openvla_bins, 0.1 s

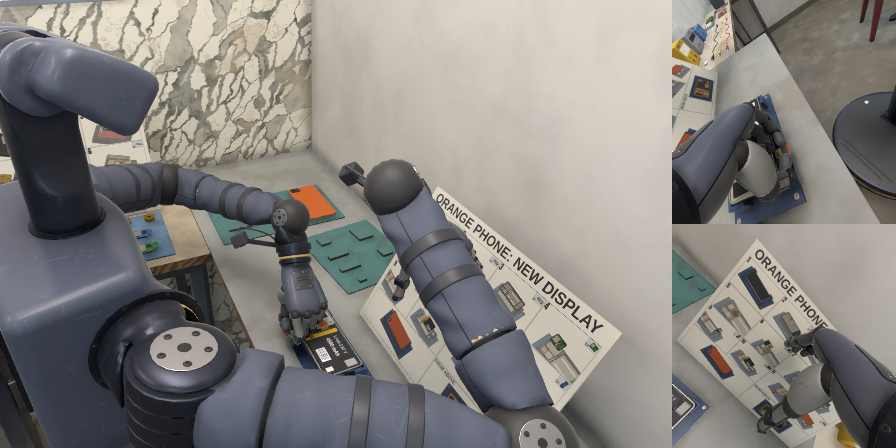R 137 82 824, -2 84 54, 78 -33 54, 96, tips 15 -12 123, 21 106 124, 4 106 125, -13 107 122, -28 104 102. L -86 210 1012, -17 87 46, -43 -49 76, 4, tips 17 -33 106, 18 -60 108, 7 -43 70, -10 -41 62, -21 -40 56. Base. Camera 749, 2 -84 -54

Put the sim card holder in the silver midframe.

128 128 128 128 128 128 255 128 128 128 128 128 128 128 128 128 128 128 128 128 128 128 130 128 129 128 128 128 4 128 128 128 128 128 128 128 128 128 128 128 128 128 128 128 128 128 128
